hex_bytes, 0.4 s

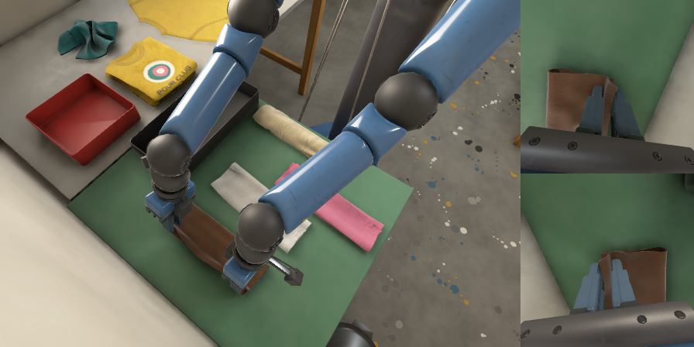R -198 671 226, -18 96 -24, 59 29 75, 16. L -34 670 95, -18 96 -23, -59 -30 -75, 16. Base. Camera 1503, 1 88 47, 100 -1 0

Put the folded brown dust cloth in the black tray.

80378C81C8A180E7FAD4280A86E82675F7F27FCD44800800800
